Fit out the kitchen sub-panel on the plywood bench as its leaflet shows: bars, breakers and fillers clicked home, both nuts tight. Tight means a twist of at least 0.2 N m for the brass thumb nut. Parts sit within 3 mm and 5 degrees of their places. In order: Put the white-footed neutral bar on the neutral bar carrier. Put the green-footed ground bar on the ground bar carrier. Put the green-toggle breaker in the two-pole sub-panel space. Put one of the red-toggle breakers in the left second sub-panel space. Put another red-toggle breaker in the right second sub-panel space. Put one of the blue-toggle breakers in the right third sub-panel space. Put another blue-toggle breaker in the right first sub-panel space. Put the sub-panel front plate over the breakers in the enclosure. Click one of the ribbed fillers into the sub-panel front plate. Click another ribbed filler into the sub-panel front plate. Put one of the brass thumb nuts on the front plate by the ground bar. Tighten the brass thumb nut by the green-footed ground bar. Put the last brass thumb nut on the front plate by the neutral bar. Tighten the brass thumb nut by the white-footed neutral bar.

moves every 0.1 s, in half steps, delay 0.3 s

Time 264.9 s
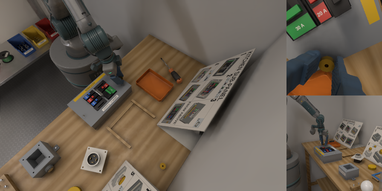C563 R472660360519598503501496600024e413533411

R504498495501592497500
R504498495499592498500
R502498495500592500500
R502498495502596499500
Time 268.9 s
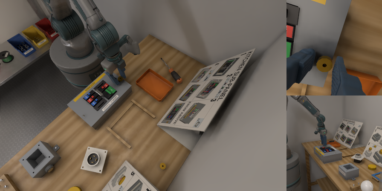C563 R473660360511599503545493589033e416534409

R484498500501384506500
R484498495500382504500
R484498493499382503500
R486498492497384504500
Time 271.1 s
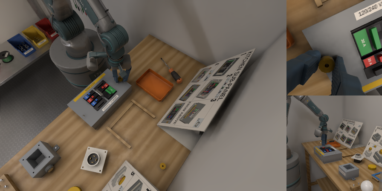C563 R468661357489599500401489496025e422535406

R508498510500614500500
R509498509500614500500
R510498506500614500500
R511498503500614500500
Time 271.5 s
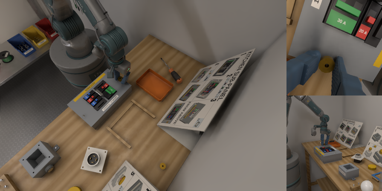C563 R469661359492599508429489569025e422535404

R512498500500614500500
R511498499500614500500
R510498497499612498500
R509498495499612498500
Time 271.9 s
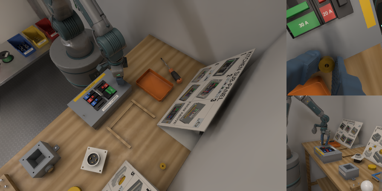C563 R472661360499599511503489599025e421535405

R507498492500614500500
R504498491500614500500
R501498490500612500500
R500498491500612500500
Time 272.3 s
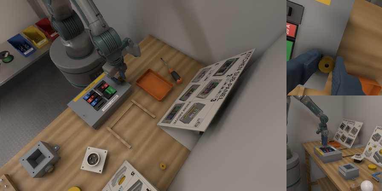C563 R474661359507599507575490565025e419535406

R497498490500614500500
R495498491500614500500
R493498492498614501500
R492498493499614503500
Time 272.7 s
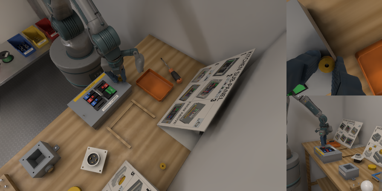C563 R475661356510599500599490489025e418534408

R488498495500612500500
R487498498500612500500
R487498501500614500500
R488498502501610502500
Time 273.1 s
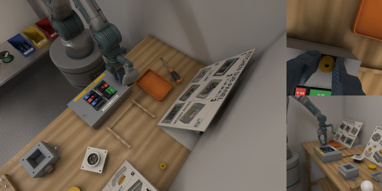C563 R474661354506600493566490426025e418534408

R489498504501594502500
R493498504500570500510
R496498505500538500508
hold
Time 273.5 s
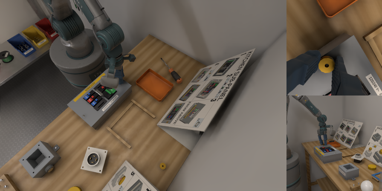C563 R471661353498600491483490402025e419534408

R499498503501502502500
hold
hold
hold
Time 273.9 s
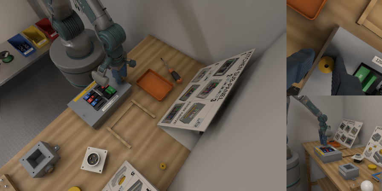C563 R470661353496600491459490409033e420534408

hold
R500498500500480500500
R503498496500456500500
R508496498499424498500
R512496500499398498500
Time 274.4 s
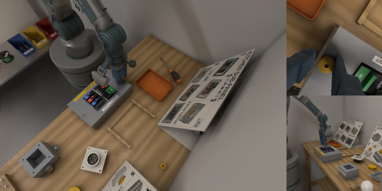C563 R470661353496600491463490408033e420534407

R514498504500386500500
R515498506500384500500
R514498508499384498500
R510498510499384498500
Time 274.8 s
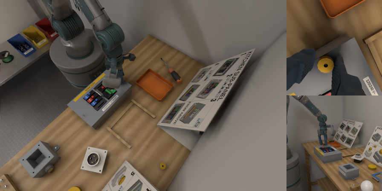C563 R472661353502600491528491405033e419534408

R508498514500384500500
R504498516502382499500
R501498518502382499500
R498498517501384497500
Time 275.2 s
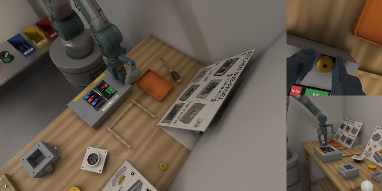C563 R475661355508600496590491458033e418534408

R495498516502384499500
R493498516500384500500
R489498513500384500500
R486496512502384499500
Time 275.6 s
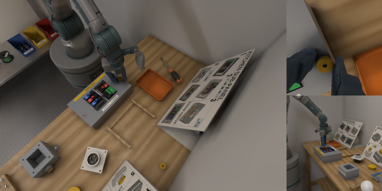C563 R475661358510599504595490530033e418534407

R484498509502384499500
R482498505500384500500
R481498503500384500500
R482498501500384500500
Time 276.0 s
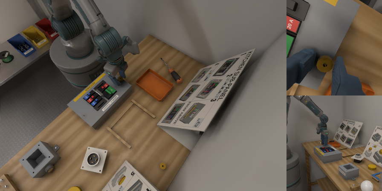C563 R473661360504599510540489591033e420535406

R484498495500384500500
R486498492500384500500
R488498491500384500500
R491498489498384501500
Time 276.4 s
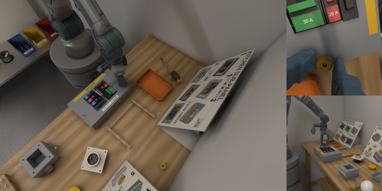C563 R470661361496599510458489590033e421535405

R492498486498384501500
R497498486500388500500
R500498488500406500500
R505498493500428500467
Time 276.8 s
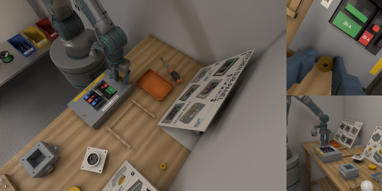C563 R467661358489599503402489517033e421535405

R503498498500460500500
hold
hold
hold
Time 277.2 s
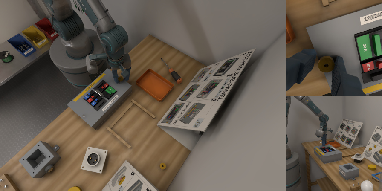C563 R468661356489599498407489465025e421535406

R501498502499500498500
hold
hold
R498498505500526500500
R498498508500556500500
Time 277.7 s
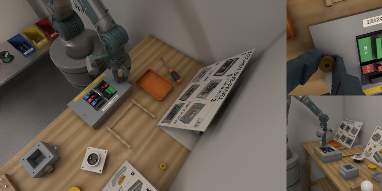C563 R468661356490599497407489464024e421535406

R500500512500584500500
R501500513500602500500
R503500514500614500500
R505500513501616502500
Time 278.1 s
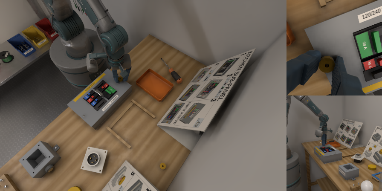C563 R468661356489599499402489482024e421535406

R507498512501616502500
R509498509501614502500
R511498508500614500500
R512498505500614500500
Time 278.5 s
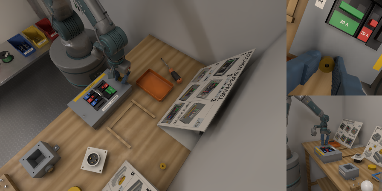C563 R469661359492599507425489565024e422535405

R513498502500616500500
R512498500500616500500
R511498496500614500500
R509498495499614498500
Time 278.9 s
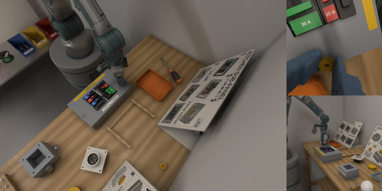C563 R471661360498599511488489599024e421535405

R508498493499614498500
R507498492500614500500
R503498489500616500500
R503498489500616500500
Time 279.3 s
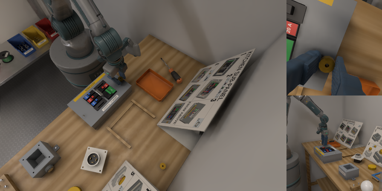C563 R474661359507599508573490568024e419535406

R500498488497614499500
R496498489498614501500
R494498490500614500500
R492498490500616500500
